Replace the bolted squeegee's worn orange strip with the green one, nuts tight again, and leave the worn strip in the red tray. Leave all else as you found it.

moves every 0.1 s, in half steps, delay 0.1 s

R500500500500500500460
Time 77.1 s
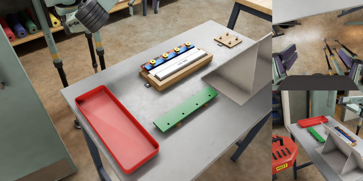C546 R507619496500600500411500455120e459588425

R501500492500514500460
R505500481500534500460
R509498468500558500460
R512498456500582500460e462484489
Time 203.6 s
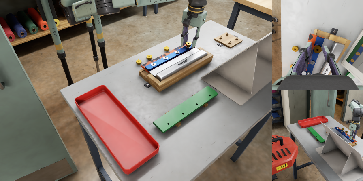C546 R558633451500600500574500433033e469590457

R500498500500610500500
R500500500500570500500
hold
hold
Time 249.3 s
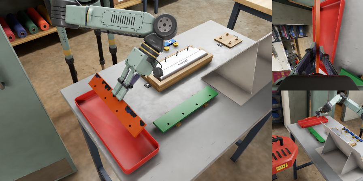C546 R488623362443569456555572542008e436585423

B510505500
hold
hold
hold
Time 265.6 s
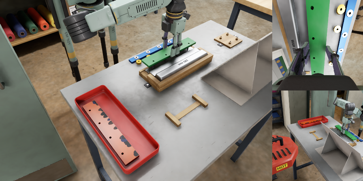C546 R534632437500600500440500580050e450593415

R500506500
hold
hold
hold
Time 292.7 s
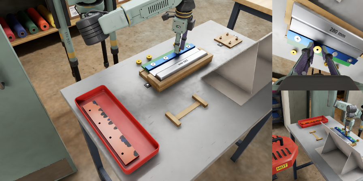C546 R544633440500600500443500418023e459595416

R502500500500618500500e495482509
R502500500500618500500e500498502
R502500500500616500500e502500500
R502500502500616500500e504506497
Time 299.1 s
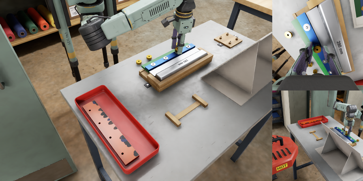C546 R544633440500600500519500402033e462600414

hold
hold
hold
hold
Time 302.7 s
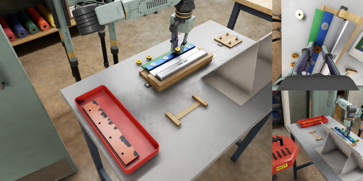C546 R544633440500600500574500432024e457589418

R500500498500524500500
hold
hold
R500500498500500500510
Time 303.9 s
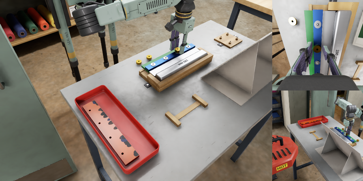C546 R544633440500600501566500425033e457590418

R500500500500386500500e518544483
R500500500500384500500
R500500500500382500500e511526492
R500500500498386500500e502508498
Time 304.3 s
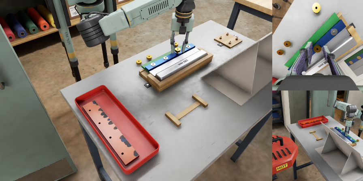C546 R544633440500600500600500498033e461598415

R500500500498384500500e500500500
R500500500500382500500e500498500
R500500500500382500500e500500500
R500500500500382500500e500500500
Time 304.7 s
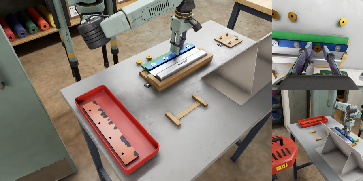C546 R544633440500600500566500575033e461599414

R500500500500384500500e502508498
R500500500500386500500e500500500
R500502500500384500500e500502500
R500500500500382500500e498498500
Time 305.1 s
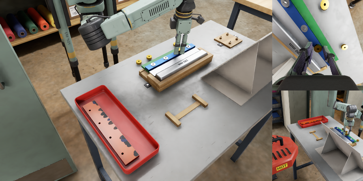C546 R544633440500600500484500599033e461599414

R500500500500384500500e502502500
R500500500500382500500e498494502
R500500500500384500500e500500500
R500500500498382500500e498496500
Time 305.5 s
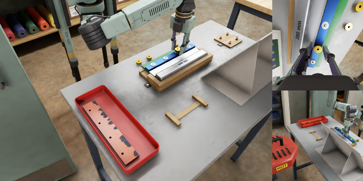C546 R544633440500600500413500550033e461599414

R500500500500382500500e500500500
R500500500500382500500e498498500
R500500500500384500500
R500500500500382500500e500498500
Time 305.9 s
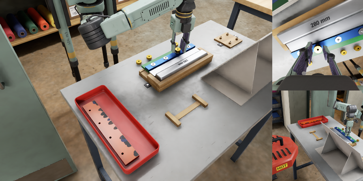C546 R544633440500600500406500465033e461599414

R500500500500382500500
R498498500500384500500e500500500
R500502500500382500500e498500500
R500500500498392500500
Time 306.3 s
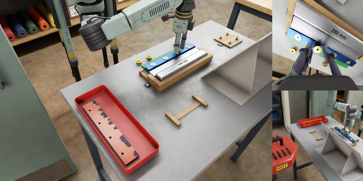C546 R544633440500600501469500405033e462600414

R500500500500430500500
hold
hold
hold
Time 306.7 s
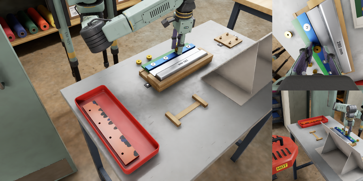C546 R544633440500600500520500402033e463602414

R500500500500500500482
hold
hold
hold
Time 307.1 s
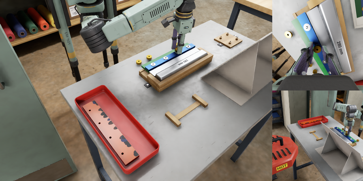C546 R544633440500600501520501402025e463602414

hold
hold
hold
hold
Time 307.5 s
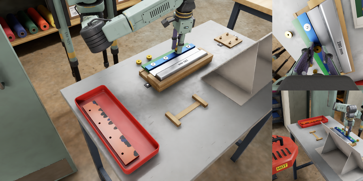C546 R544633440500600500520501402024e463602414

R500500500498512500500
R500500500498534500500
R500500498500564500500
R500500498500594500500
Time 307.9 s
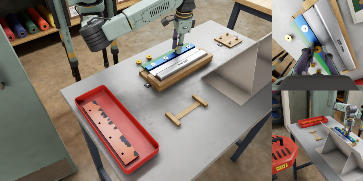C546 R544633440500600500502500400023e462601414

R500500500500612500500e484458513
R500500500500616500500
R500500500500618500500
R502500500500616500500e495484507
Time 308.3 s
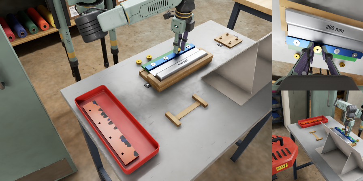C546 R544633440500600500427500431023e459593416

R502500500500614500500e498496502
R502500500500618500500e502502500
R502500500500616500500e500494502
R502500500500618500500e502496502
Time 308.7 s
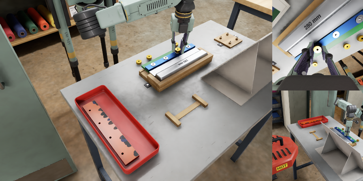C546 R543633440500600500401500512023e458591417

R502500500500616500500e504502499
R504500499500618500500e504500501
R504500499500616500500e506504499
R504500499500616500500e504500501
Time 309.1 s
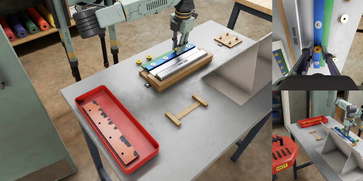C546 R543633440500600500446500584023e458590417

R504500499500618500500e504504499
R504500497500616500500e500496502
R504500497500616500500e500498500
R504500497500618500500e500502500
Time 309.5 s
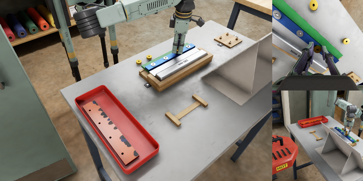C546 R543633440500600500532500595023e458590417

R504500497500614498500e500502500
R504500497500616498500e502504498
R502500498500616500500e500498500
R502500498500616500500e502504498
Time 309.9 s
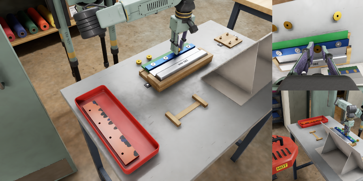C546 R544633440500600500593500536023e458591417

R502500498498616500500e500496502
R502500498498616500500e502500502
R502500498500618500500e499492504
R502500498500620500500
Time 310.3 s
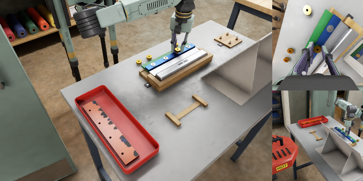C546 R544633440500600500587500451023e458591417

R502500498500590500500
R502500498500544500500
hold
hold
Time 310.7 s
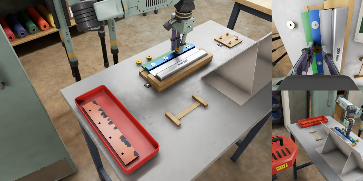C546 R544633440500600500551500414023e456585420

R500500498500500500510
R500500498500500500509
hold
hold
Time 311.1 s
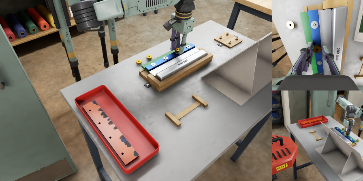C546 R544633440500600500551500414032e456585420

R500500502500496500500
R500500502500476500500
R500500500498452500500
R500500500498422500500e512534484
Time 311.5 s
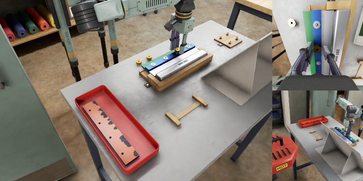C546 R544633440500600500561500421033e456586419

R500500500500398500500
R502500500500388500500
R502500500500388500500
R500500500500388500500
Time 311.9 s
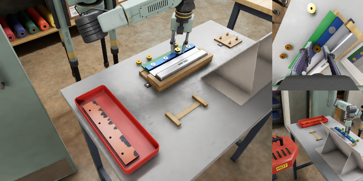C546 R544633440500600500599500484033e459594416

R500502500500388500500
R500500500498386500500e506512497
R500500500498388500500e500500500
R498500500500390500500e498494502
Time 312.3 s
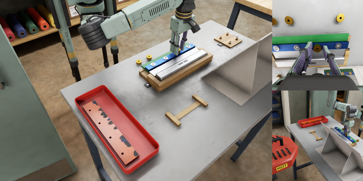C546 R544633440500600500577500564033e461599414

R500500500500388500500
R500500500500388500500e500498500
R500500500500386500500
R500500500500388500500e496492503
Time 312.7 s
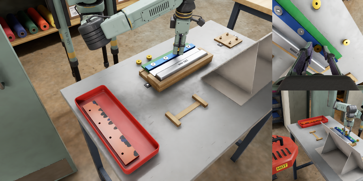C546 R544633440500600500503500600033e461599414

R500502500500388500500
R500498500500390500500e498498500
R500500500500394500500e500498500
R500500500500434500500
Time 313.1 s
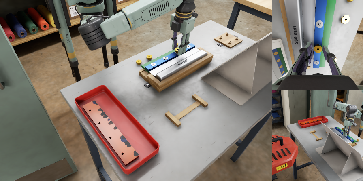C546 R544633440500600500428500569033e461599414

R500500500500476500500
R500500500
hold
R500500500500502500482
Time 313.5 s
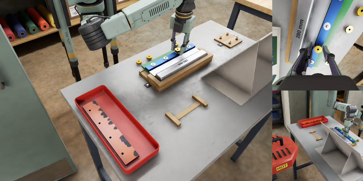C546 R544633440500600500415500553033e462600414

hold
hold
hold
hold
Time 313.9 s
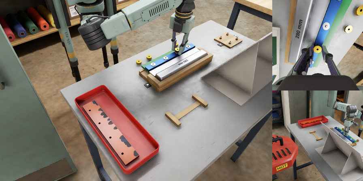C546 R543633440500600500416500554024e461600414

hold
hold
hold
R502500498500504500500
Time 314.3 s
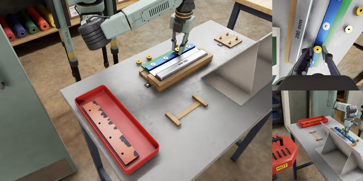C546 R543633440500600500416500554023e461600414

R502500498500524500500
R502500498500548500500
R504500499500576500500
R504500499500598500500
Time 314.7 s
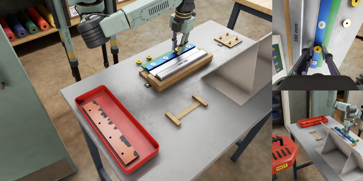C546 R543633440500600500432500573023e461598415

R502500498500610500500
R502500498498612500500
R502500498498608500500e497486507
R502500498500612500500e500498502
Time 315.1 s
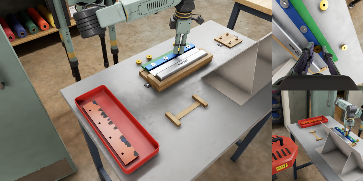C546 R543633440500600500505500600023e458590417

R502500498500612500500e502500500
R502500498498612500500e502506498
R502500498498612500500e502502500
R502500498500606500500e498496502
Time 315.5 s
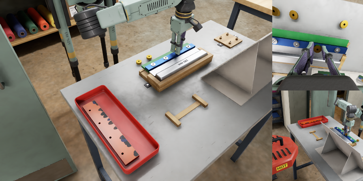C546 R544634440500600500576500564024e458591417

R500500500500568500500
hold
R502500498500506500500
hold
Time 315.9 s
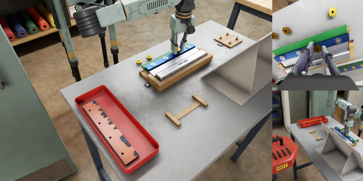C546 R544634440500600500595500530024e458590418

R502500498500502498512
hold
hold
hold
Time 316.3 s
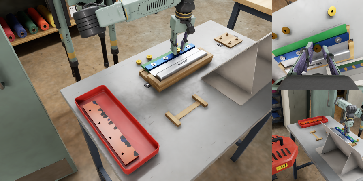C546 R544633440500600500596500529033e458590418

R498496502500498500500
R492480501500488500500
R486468502498474500500
R468476505500440500500e486518488
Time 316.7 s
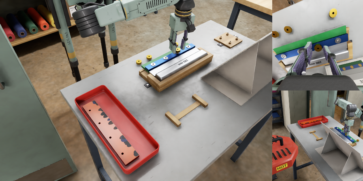C546 R543631440500600500594500535036e457590418

R448492506500406502500e474540476
R438502505500390500500e468548474
R438502507500386500500e455526484
R436500507500382500500e447508494
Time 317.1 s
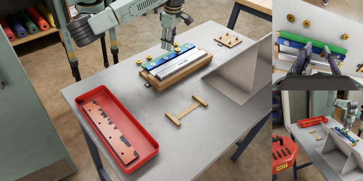C546 R532629442501600500549500587036e452596414

R436500507500384502500e445500498
R438502507500384502500e443498500
R442504507500386502500e444498502
R454516505500388502500e454502503
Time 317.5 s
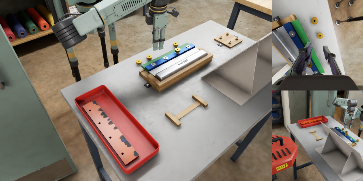C546 R518629443501600500464500593036e439597413

R472528504500396502500e468506501
R488530502500420500500e484506500
R496524501500446500500e495514495
R500514500500472500500
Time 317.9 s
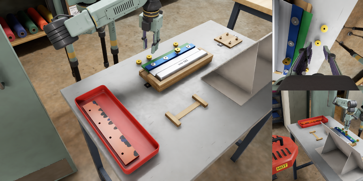C546 R513634444500600500413500549036e431598413

hold
R500500500
hold
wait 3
R498514498
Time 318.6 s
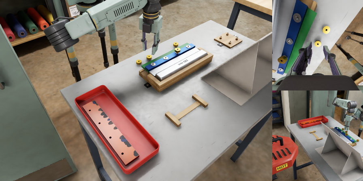C546 R513636444500600500409500542036e432600412

R497530496
R497536496
R500532498
R500528500
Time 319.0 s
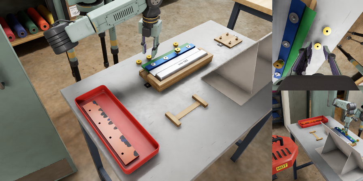C546 R512641443500600500409500542036e431603412

R500522500
R500514500
hold
hold
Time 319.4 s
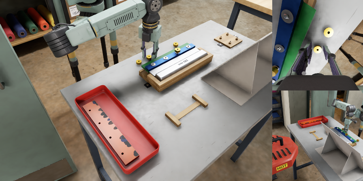C546 R512646443500600500409500542036e430605411

R500498500500500500479
hold
hold
hold
hold
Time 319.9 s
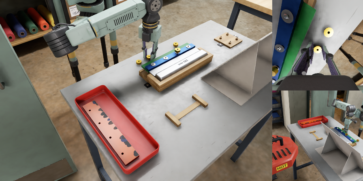C546 R512645443500600500409500542025e430605411

hold
hold
hold
R500496500
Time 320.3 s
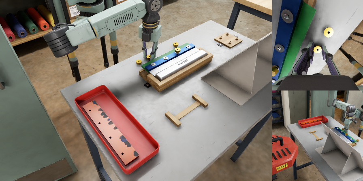C546 R512645443500600500409500542024e430605411

R500478500500496500500
R500458500500486500500e503476508
R500446500500456502500e502464512
R502444500500424502500e507474507
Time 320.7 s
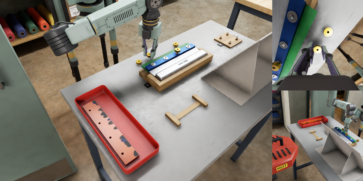C546 R512641443501600500407501538024e430603412

R507448495500404500500e515480506
R519456489500396500500e517474508
R536476481500392500500e535488501
R550494470498394500500e544502496
